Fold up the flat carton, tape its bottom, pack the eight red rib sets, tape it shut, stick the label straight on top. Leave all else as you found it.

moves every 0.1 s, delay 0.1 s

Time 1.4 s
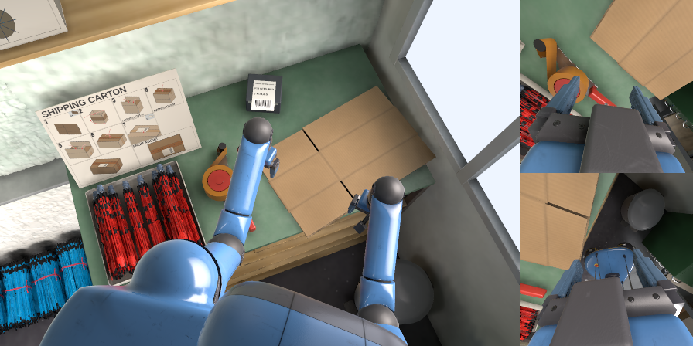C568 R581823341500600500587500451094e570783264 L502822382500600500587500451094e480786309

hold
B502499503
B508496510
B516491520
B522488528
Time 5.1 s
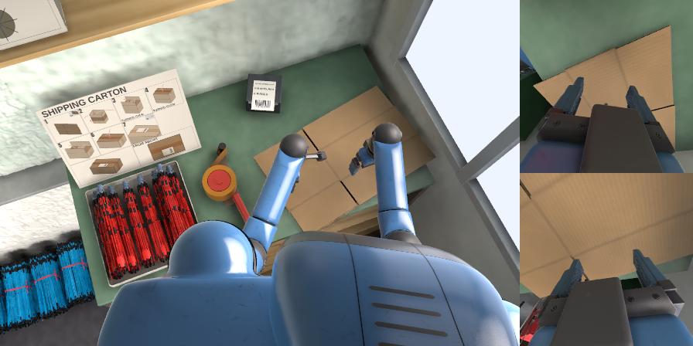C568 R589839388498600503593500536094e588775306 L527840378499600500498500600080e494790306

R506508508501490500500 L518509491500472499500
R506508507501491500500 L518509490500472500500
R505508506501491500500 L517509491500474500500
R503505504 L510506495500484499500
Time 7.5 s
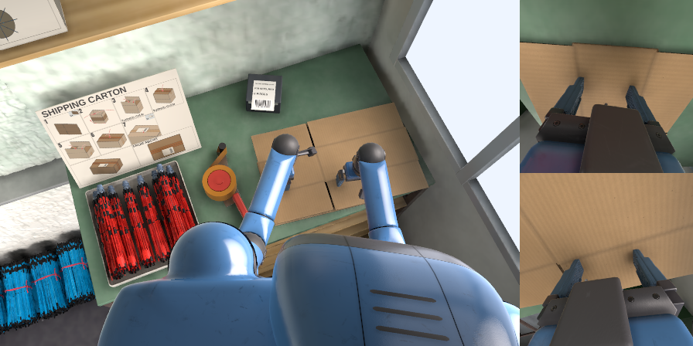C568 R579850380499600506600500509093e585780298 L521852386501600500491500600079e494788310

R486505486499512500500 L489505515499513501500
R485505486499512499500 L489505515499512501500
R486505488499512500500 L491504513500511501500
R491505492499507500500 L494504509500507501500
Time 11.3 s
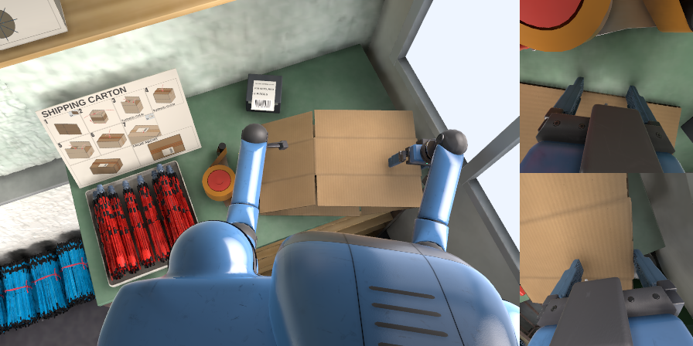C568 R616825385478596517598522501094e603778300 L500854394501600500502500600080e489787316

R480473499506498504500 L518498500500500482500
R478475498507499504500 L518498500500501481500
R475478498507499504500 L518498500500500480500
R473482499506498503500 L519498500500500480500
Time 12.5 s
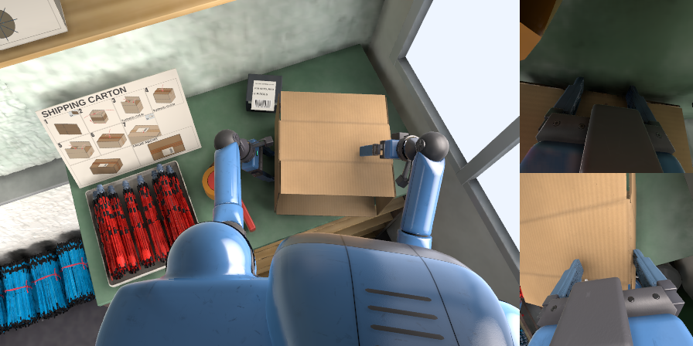C568 R588804385467588534594532509094e595783293 L513852394558581499503500600080e482787317

hold
R499508499 L502498501500500499470
L491487501
L478474501
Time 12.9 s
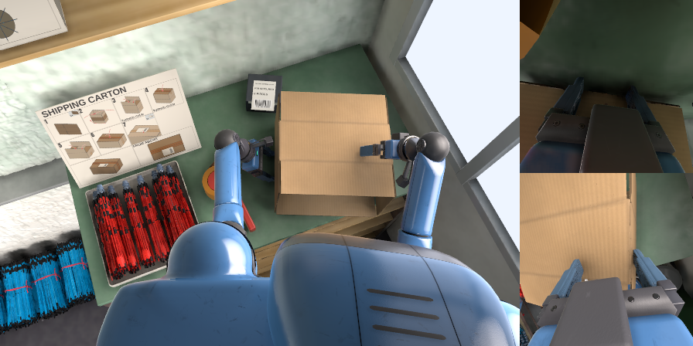C568 R588804385466588534594533509094e595783293 L513852394558581498503500600080e483787317

L471469501
L470471498501500500500
L473473490505500500500
L478477480510500500500
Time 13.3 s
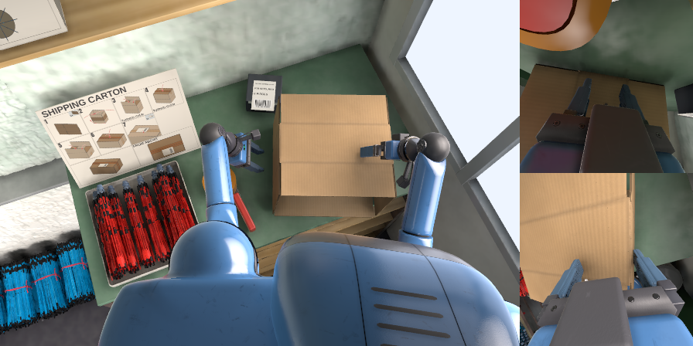C568 R589805385466588533594533509094e595783292 L502840394559581500502499600050e479787315

L482479474514501500500
L484479471516501499500
L484480470517500499500
L485481470516500501500
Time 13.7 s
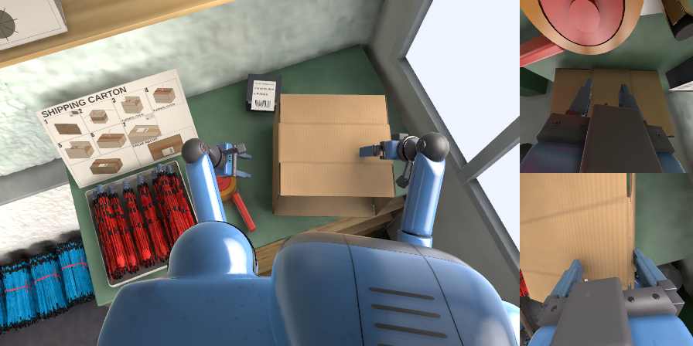C568 R588805385466588533594533509094e595783292 L493829383559579516502479598050e479792298

L492486474513503505500
L502492477510505511500
L513499481507508519500
L520504483506510524500
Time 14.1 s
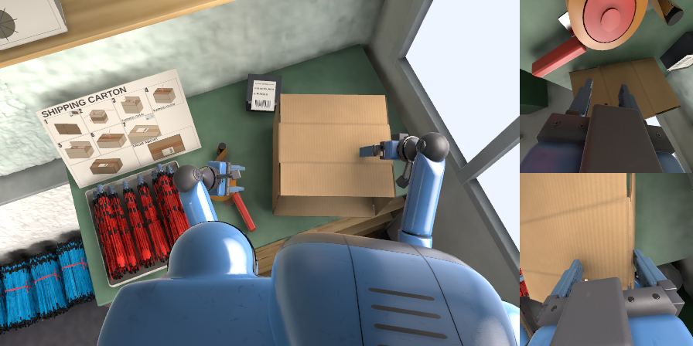C568 R588805385466588533594533509094e595783292 L489823371554579530509459591050e484794280

L518504480507511526500
L512502475509511525500
L509502469510514523500
L508503465509517522500
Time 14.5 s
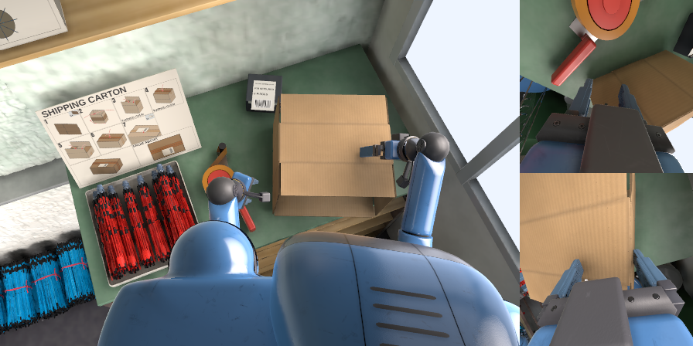C568 R588805385466588533594533509094e595783292 L497824362526590534539458582050e485792265

L508503466508518521500
L510503469507519520500
L511502475508520520500
L512500482509520519500
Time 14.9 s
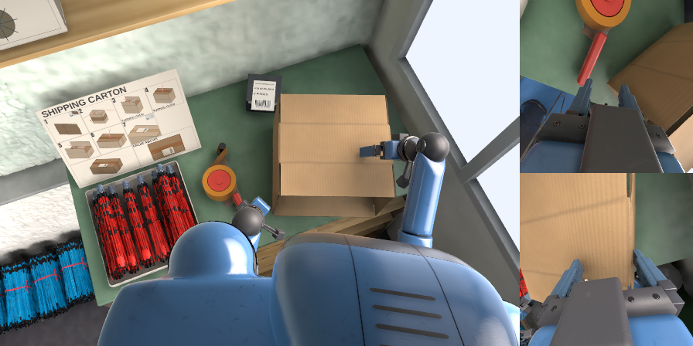C568 R588805385466588533594533509094e595783292 L500825347506590542572467561050e473786247

L514498489511519517500
L516496496514519516500
L519495503517519515500
L522495508518519513500
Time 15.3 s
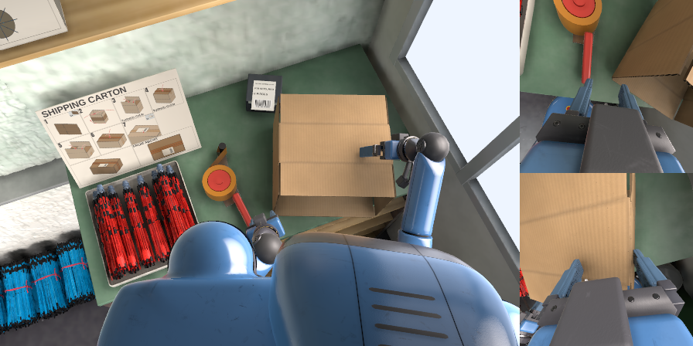C568 R588805385466588533594533509094e595783292 L505824341497583555592480535050e453782250

L521500514518518513500
L519504518517516513500
L512504512511510508500
hold
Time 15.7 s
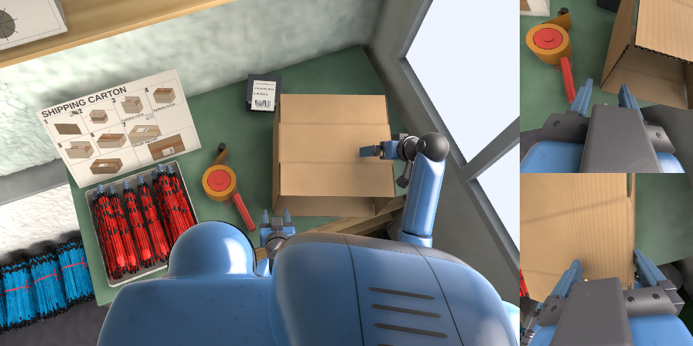C568 R588805385466588533594533509094e595783292 L516824347501562579600498501050e447783260

hold
hold
hold
hold
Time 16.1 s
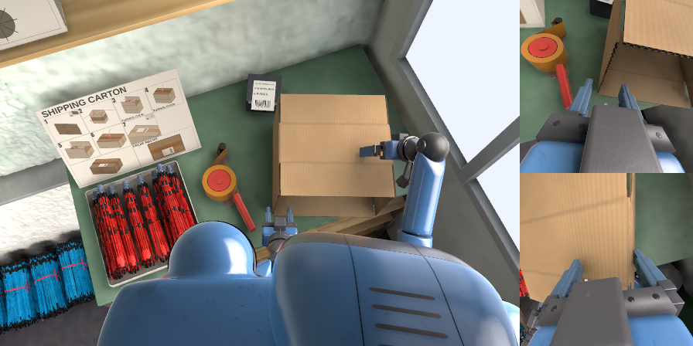C568 R588805385466588533594533509094e595783292 L517824348502559581600500498050e447783260

L499500501
hold
hold
hold
L499501512508501502500
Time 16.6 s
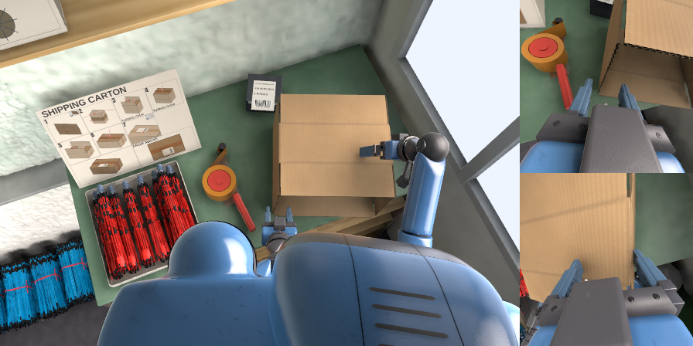C568 R588805385466588533594533509094e595783292 L516824348502559581600500498050e447783260

L498501523517501505500
L498500526519501505500
L499499525519501503500
L500497523519501502500
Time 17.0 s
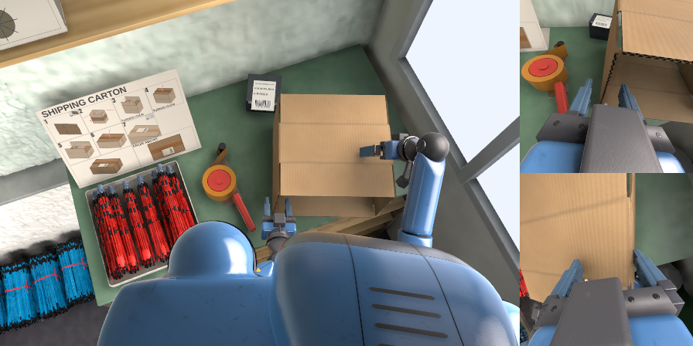C568 R588805385466588533594533509094e595783292 L516824357500539592600506497050e450784260

L501495521519501501500
L501495520519501500500
L501496518517502499500
L500498511510502499500
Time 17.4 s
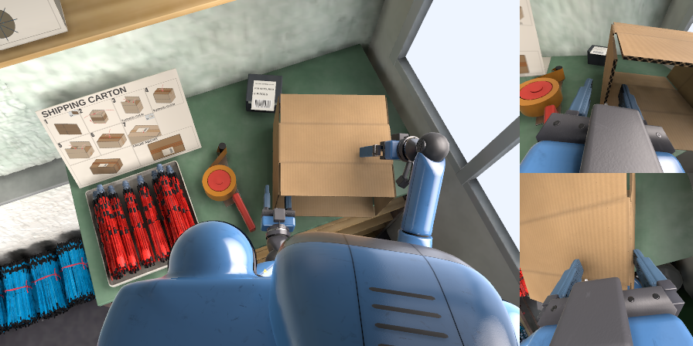C568 R588805385466588533594533509094e595783292 L516823366502511599600508498050e457787260

hold
L500500500
hold
hold
hold
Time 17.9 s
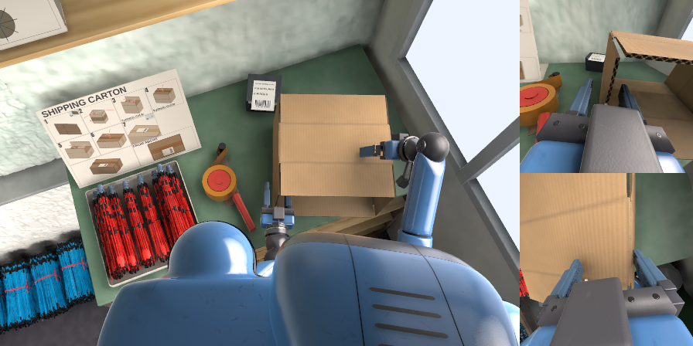C568 R588805385466588533594533509094e595783292 L516822368503505600600507497050e460788260

L500500500500500501460
L500500500500500500460
L500500500500500500460
hold
L500500501500500500460
L500500501500500500467
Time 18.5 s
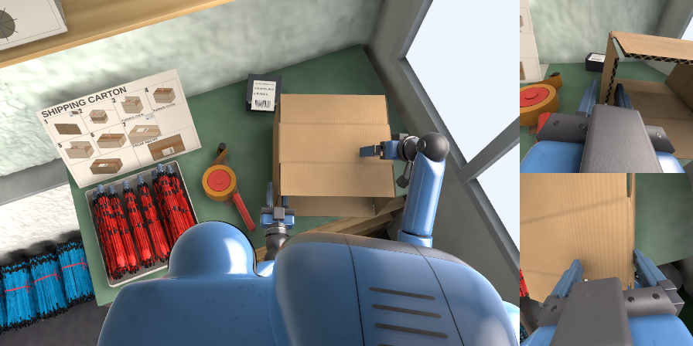C568 R588805385466588533594533509094e595783292 L516822368503505600600508497026e460788260

hold
hold
hold
hold
hold
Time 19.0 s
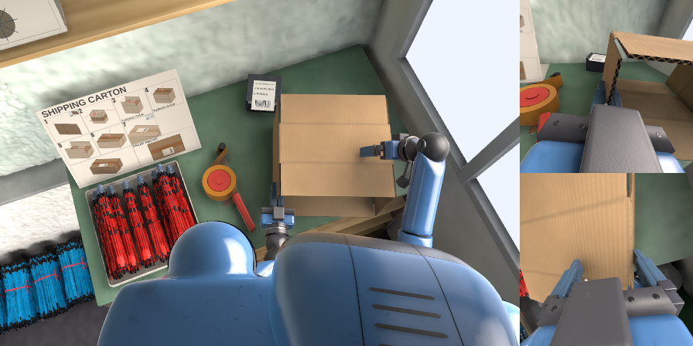C568 R589805385466588533594533509094e595783292 L516822368502505600600507497007e460788260

hold
R518505499 L513502500500500511500
R538507499 L525505500500500522500
R546509499500500498500 L529508500500501526500
R546510500500500497500 L528511500500501525500
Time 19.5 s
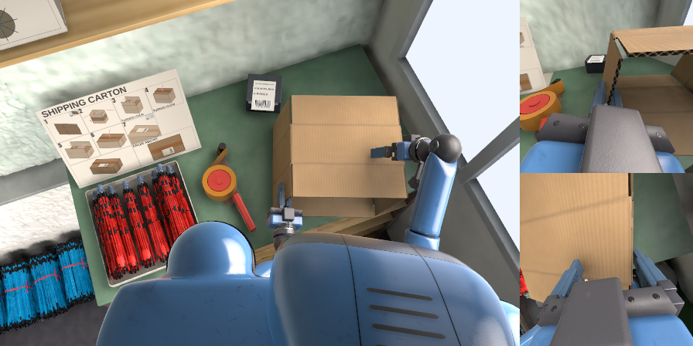C568 R599807384466588533594533509094e598783293 L523823368501505600596529498007e462789265

R546509500500500495500 L526513500500501525500
R543506499500500493500 L522514500500501522500
R531487499500500490500 L513509500500501513500
R517467499500500487500
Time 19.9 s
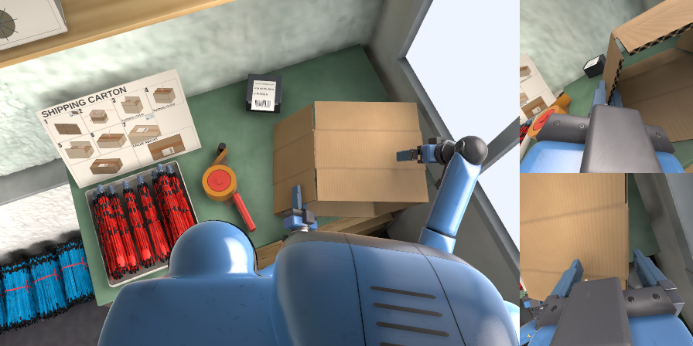C568 R619810384473591533596525510094e605781294 L533829367499504600579561498007e469792274

R503457500499500486500
R495458500499501487500
R495474500500501492500
R498492500500500497500
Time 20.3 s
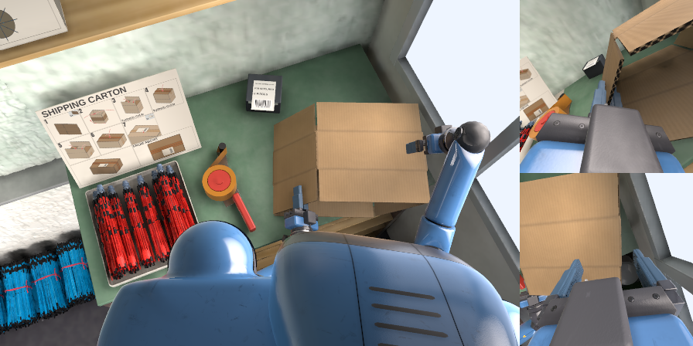C568 R620793383491594533599506509094e604778299 L533829367500504600578562498007e470792274

hold
hold
R499499500
R499497500 L500501500
